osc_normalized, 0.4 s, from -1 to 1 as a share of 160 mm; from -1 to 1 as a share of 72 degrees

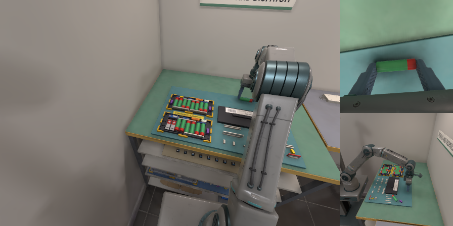R 653 -130 34, -1 -1 -100, -15 -99 1, 64. Base. Camera 3 165 515, 69 13 -72, 18 -98 0

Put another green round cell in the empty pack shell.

[0.000, 0.001, 0.066, 0.000, 0.000, 0.000, 0.00, 0.000, 0.000, 0.000]
